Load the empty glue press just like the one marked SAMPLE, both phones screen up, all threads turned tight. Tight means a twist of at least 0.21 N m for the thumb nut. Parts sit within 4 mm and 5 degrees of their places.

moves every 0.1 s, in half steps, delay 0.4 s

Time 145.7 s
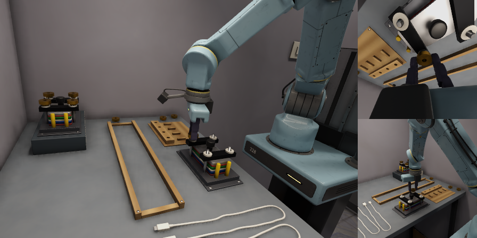C520 R516557384501600500509500400027e576453378

R500502500500494500500
R498502506500478500500
R494502508500456500500
R486502502500422500500
R484502492500396502500
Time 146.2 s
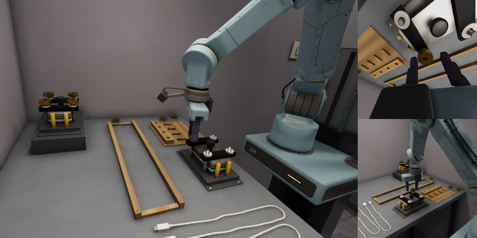C520 R515557385501600500509500400043e576453379

R484500488500388502500
R488500486500386500500
R490500482500386498500
R494500480500386498500
R500500480500386500500
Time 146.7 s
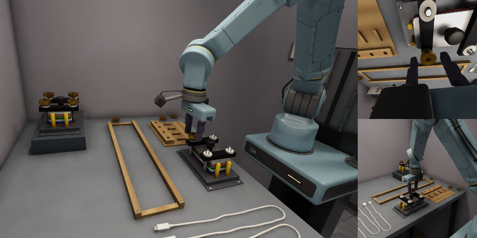C520 R513557385500600500561500421043e573451385

R504500480500388500500
R508500482500388500500
R512500484500386498500
R516500486500388498500
R518500490500386500500
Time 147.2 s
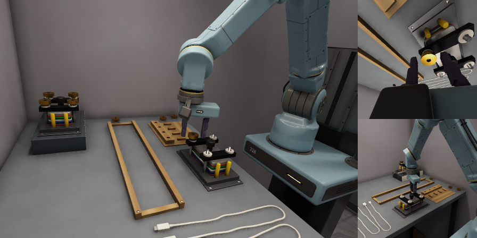C520 R511557380500600500598500518043e568449393

R518500494500386500500
R520500498500386500500
R520500504500388500500e492494540
R520498508500386500500
R518500512500386498500
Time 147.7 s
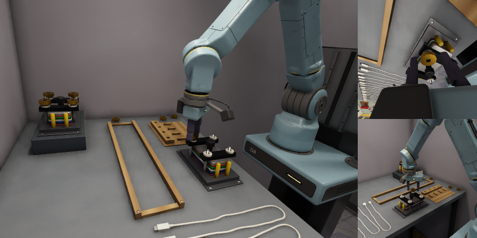C520 R514557376500600500530500595043e566447401

R514500512500386498500
R510500518500388500500
R508500520498388500500
R504500520498390500500
R498502520500392500500
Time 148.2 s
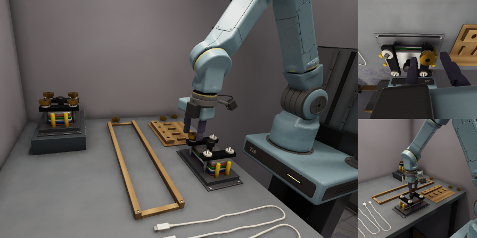C520 R520557377500600500429500571043e564446411

R494500518500392500500
R490500516500392500500
R488500514500390500500
R486500512500392498500
R482500508500394498500
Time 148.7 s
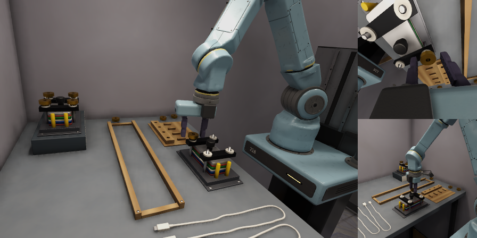C520 R521557383500600500404500472043e561446422

R480502504498396500500
R486500496498422500500
R494500490500456500475
R500500490500480500500
R500500496
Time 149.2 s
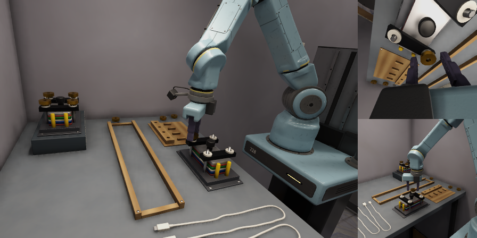C520 R517557386500600501475501403043e555450432

hold
hold
hold
hold
hold
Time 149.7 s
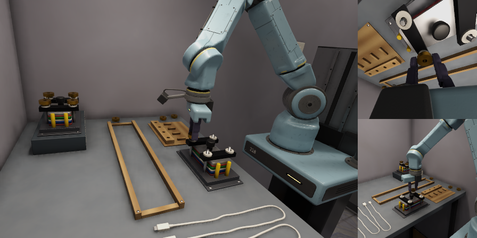C520 R515557385500600500516500401027e552452435

R506500500500546500500
R510500500500592500500
R512500498502608500500
R512500494502610500500
R510500492502610500500
R508500492502608500500
R506500490502610500500
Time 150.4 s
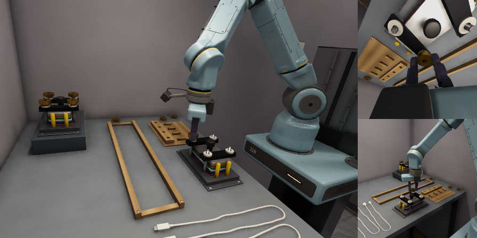C520 R517557385500600500482500402027e554450432

R502500488500612500500
R500500488500612500500
R496500488500612500500
R494500488502614500500
R492500490502614500500
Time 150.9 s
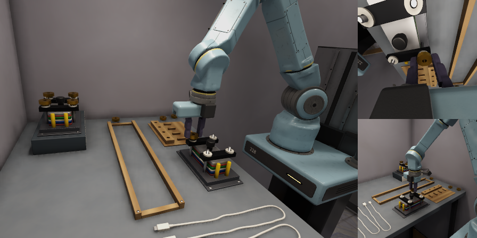C520 R519557382500600500403500477027e561446419

R490500492500614500500
R488500494500614500500
R486500496500614500500
R486500500500614500500e504504474
R486500502500614500500
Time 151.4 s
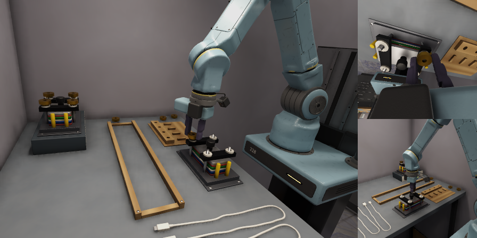C520 R519557379500600500427500568027e563446411

R486500506500614500500
R488500508502612500500
R488500510502612500500
R492500512500614500500
R494500514500614500500
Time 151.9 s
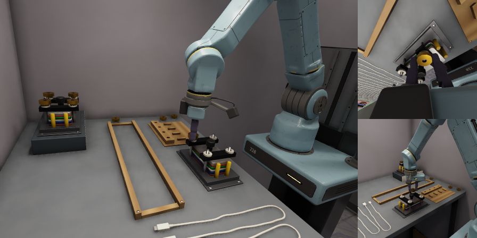C520 R515557378500600499526501597027e566447403

R496500514502614500500
R500500514502614500500
R502500514500614500500
R506498514500614500500
R508498512502612500500e518506468
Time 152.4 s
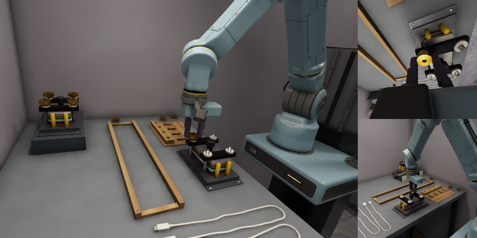C520 R513557380500600500597500522027e568448395

R510498510502614500500
R512498506502612502500
R512498504502612502500
R508498502500580502500
R502498502500532500500
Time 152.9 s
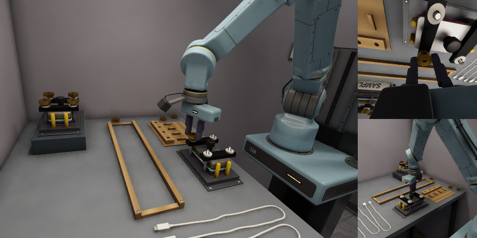C520 R514557383500600500565500424027e573450385

R500498502
hold
R500498502500498500516
hold
R500500500
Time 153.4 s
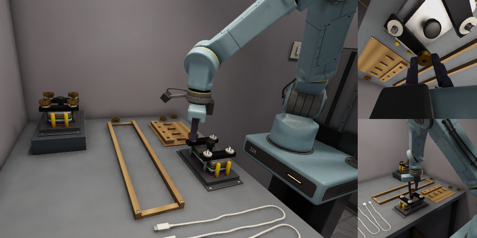C520 R516557384500600500492500400027e578453376

hold
hold
R500500506502488500500
R496500512502470500500
R490502508500438500500
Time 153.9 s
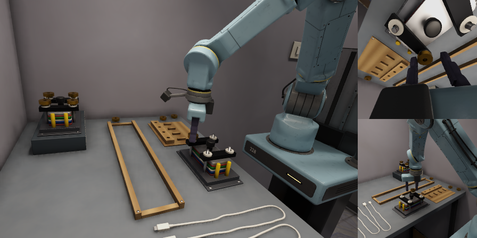C520 R516557384500600500492500400043e578453376

R484502500498406500500
R482500492500390500500
R482498488500388500500
R486500484500386498500
R490500484500388498500
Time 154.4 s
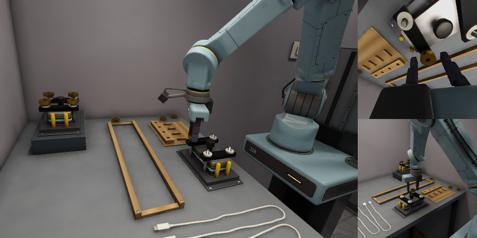C520 R515557386500600501517501401043e576452380

R494500482500388500500
R498500480500388500500
R502500480500386498500
R506500480500386498500
R510500484500386500500
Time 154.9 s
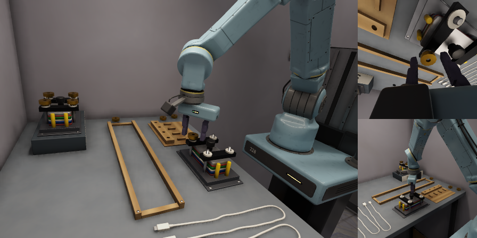C520 R511557383500600500595500468043e569450390

R514500486500386500500
R518500488500386498500
R520500492500388498500
R520500498500388500500
R520500502500388500500
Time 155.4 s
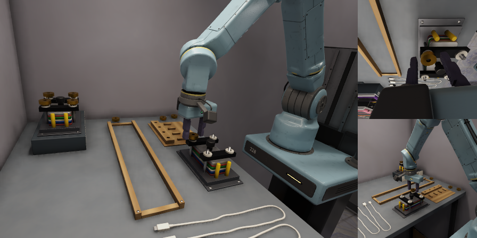C520 R512557378500600500573500569043e566448397

R518500506500388500500
R518500510500386498500
R516498514500388498500e490498544
R512500516498388500500
R508500520498386500500
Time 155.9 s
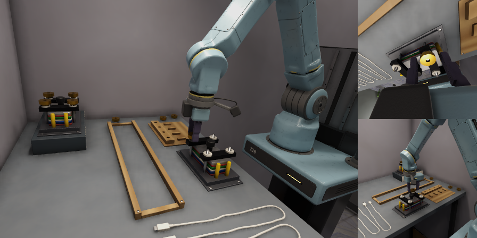C520 R517557376500600500472500596043e565447406

R504500520500386500500
R500500520500388500500
R496500518500392500500
R492500516500392500500
R488500516500392498500
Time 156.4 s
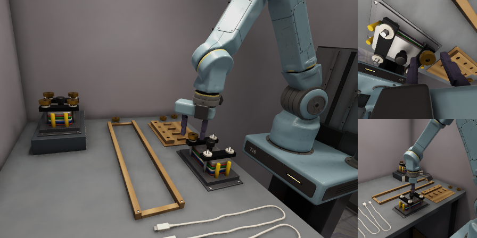C520 R521557380500600500402500520043e562446417

R484500514500392498500
R482500508498392500500
R484502502498410500500
R490502494500442500500
R494500490500472500475
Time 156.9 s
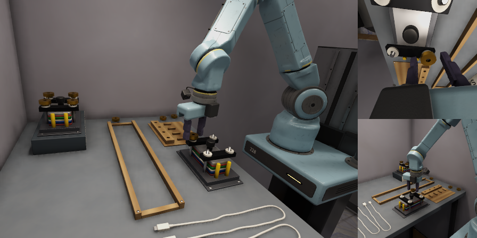C520 R520557385500600501434500425043e558448428

R498500494
hold
R502500498500500500500
hold
hold
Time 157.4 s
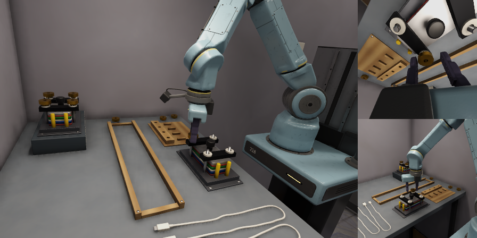C520 R516557385500600500497500400042e553451433

hold
hold
R506500500500546500500
R512500498500594500500
R512500494500612500500
R512500492502612500500
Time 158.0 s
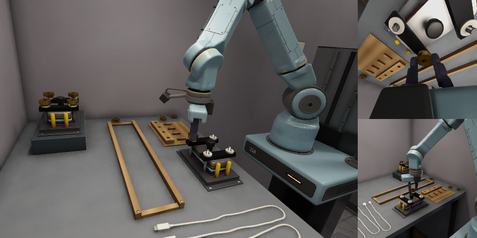C520 R516557385500600500498500400027e552452433

R508500490502612500500
R506500488500610500500
R504500488500610500500
R500500486500610500500
R498500486500612500500
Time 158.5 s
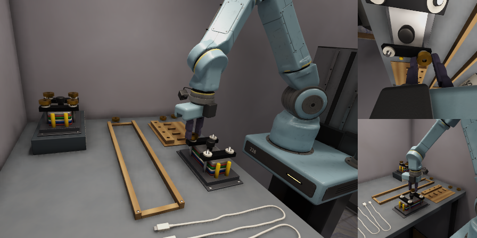C520 R519557383500600500422500438027e557448426

R494500488500610500500
R492500488500612500500
R490500490500612500500
R488500492500610500500
R486500496500610500500
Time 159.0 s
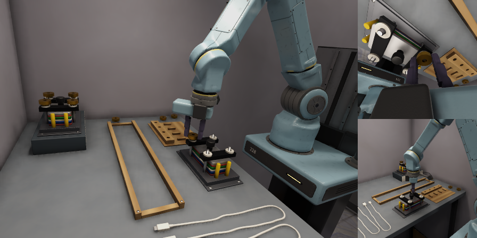C520 R519557380500600500407500537027e562446416

R484500498500610500500e502504474
R484500502500610500500
R484500504500610500500
R486500508500610500500
R488500510500610500500
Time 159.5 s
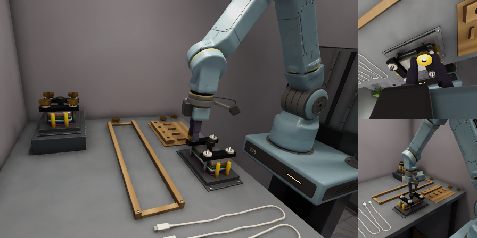C520 R517558378500600499488500599027e565446406

R490500512500612500500
R492500514502612500500
R494500514502610500500
R498500516500608500500
R500500516500610500500
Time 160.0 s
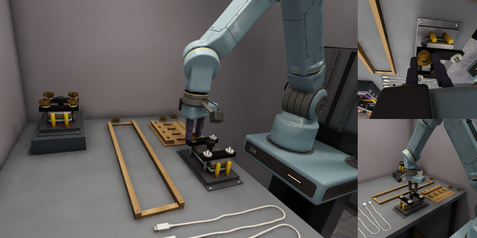C520 R514558379500600499580501560027e567447399

R504500514500612500500
R506500514502610500500e516506470
R510500512502610500500
R510500510500610500500
R512500506502612500500
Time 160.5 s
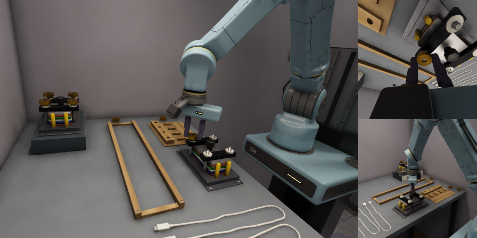C520 R513558382500600500591500460027e570449390

R512498504502602500500
R508498502502564502500
hold
R500498502500502500500
hold
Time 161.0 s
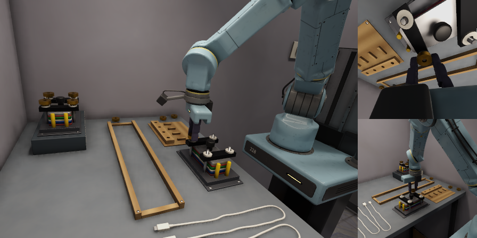C520 R516558384501600500510500401027e575452380

hold
R500498500500500500516
hold
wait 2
R500502502500496500500
R498502508500482500500
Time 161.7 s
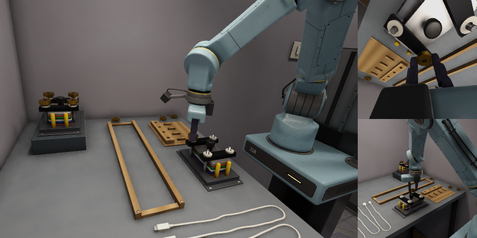C520 R516558384500600500491500400028e577453376

R496500512500462500500
R488500506500430500500
R482500498500400498500
R482500492500386498500
R484500488500386500500
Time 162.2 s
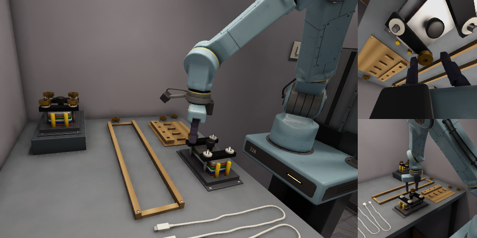C520 R516558385500600500497500400043e577453377

R486500484500386500500
R490500482500386500500
R494500480500388498500
R500500480500388498500
R504500480500386500500
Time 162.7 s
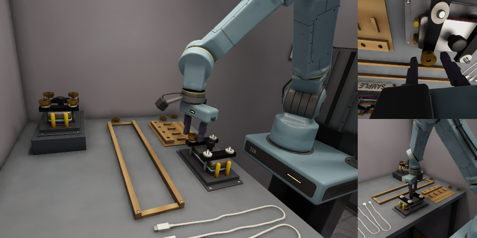C520 R512558384500600500576500435043e571450387

R508498482500388500500
R512500482500386498500
R514500486500386498500
R518500492500388500500
R520500494498388500500
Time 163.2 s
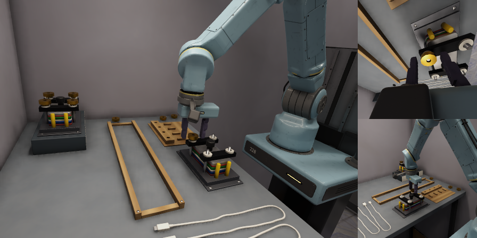C520 R511558379500600500593500538043e567449395

R520500498500386498500
R520500504500386500500
R520500506500388500500e492496540
R518500512500386500500
R512500514500388500500
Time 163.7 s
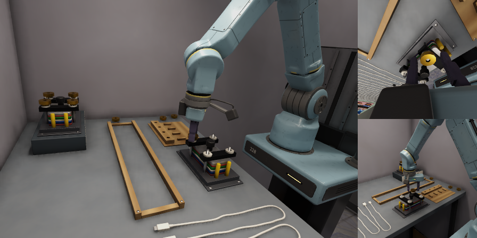C520 R516558376500600500509500600043e565447403

R512500516500386498500
R508500520500386498500
R502500522498386500500
R498500520498388500500
R494500518500392500500
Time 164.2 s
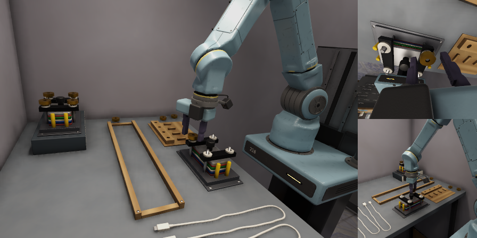C520 R520558378500600500416500555043e562446413

R490500516500392500500
R488500514500392500500
R484500512500392500500
R484502508500394498500
R486500500498416498500
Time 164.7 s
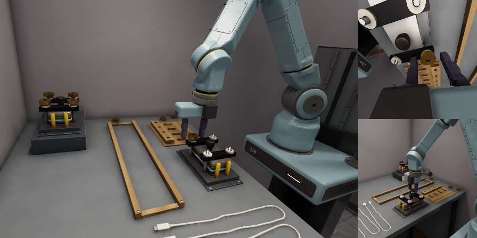C520 R520558384500600500412500452043e559447424

R490500492498454500475
R496500490500482500500
R500502494500494500500
hold
R500500500
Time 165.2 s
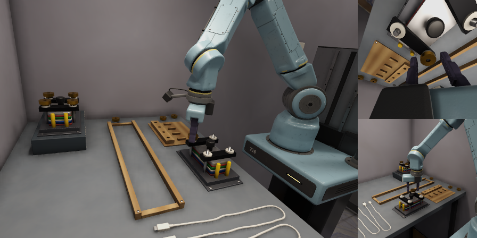C520 R517558386500600500489500401043e553451434

hold
hold
hold
R506500500500546500500
R510500498500590500500
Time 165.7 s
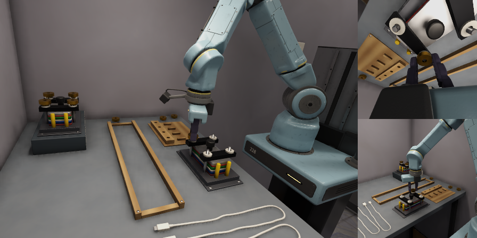C520 R516558385500600500498500400027e552452434

R510500494502606500500
R510500492502612500500
R508500490500612500500
R506500490500612500500
R504500488502612500500
R500500488502610500500
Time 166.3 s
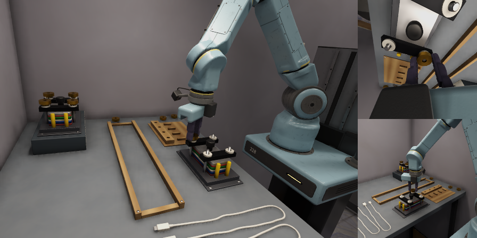C520 R518558384500600500438500421027e555449429

R498500488500614500500
R494500488500614500500
R492500490500612500500
R490500490502612500500
R488500494502610500500
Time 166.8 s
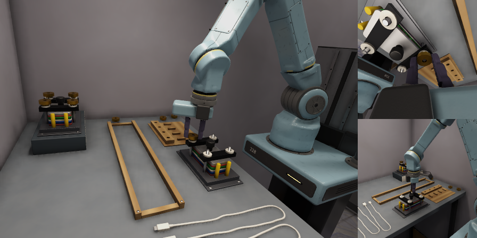C520 R519558381500600500401500516027e560447418

R486500496500612500500e504502474
R486500498500612500500
R486500502500610500500
R486500504502612500500
R486500506502612500500
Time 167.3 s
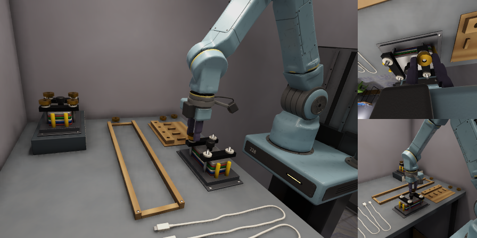C520 R517558378500600500477501597027e564447407

R488500510502614502500
R490500512502612502500
R492500512500612500500
R496500514500612500500
R498500514500612502500
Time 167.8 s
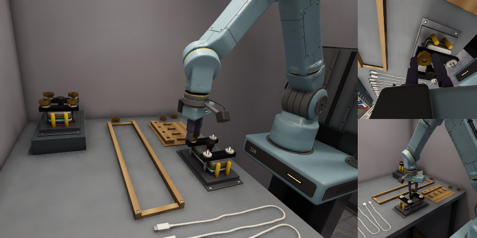C520 R514558378500600500566500575027e566447400

R500500514500614502500
R504500512500612500500
R506500512502610500500e516506470
R506500510502596500500
R506500506500574502500
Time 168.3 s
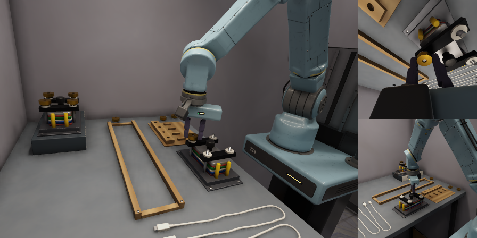C520 R513558382500600500598500480027e569449392

R504500504500554502500
R502500502500540500500
R502500502500526500500
R502500502502514500500
hold
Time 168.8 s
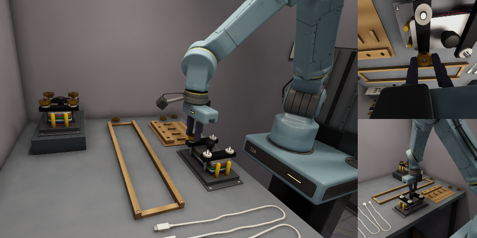C520 R515558384500600500549500413027e573450384

hold
R502500500500514500500
R502500502500526500500
R502500500500522500500
R502500500500512500500
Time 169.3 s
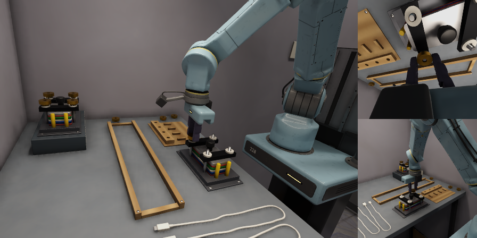C520 R515558384500600500535500406028e574451382

R502500500500506500500
hold
hold
R500500500500502500514
hold
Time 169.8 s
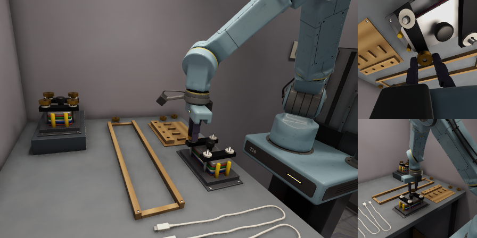C520 R515558384500600500522500402029e575452380

hold
R500500500500500500500
hold
hold
R500498502
R498494506
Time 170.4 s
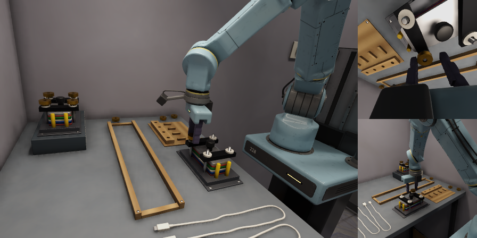C520 R515558384500600500521500402043e575452380

R498482510
R498464506
R492462520500482500500
R478478554500450498500
R467500584502426496500
R463514596502414494500
R463522598504410496500
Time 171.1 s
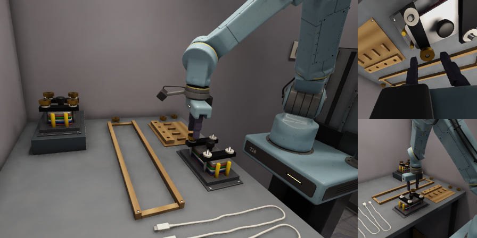C520 R515554386500600500521500402043e577450382

R459526600504410498500
R461526600504410498500
R461526598504410498500
R459524598504410498497
R459524596504412498500
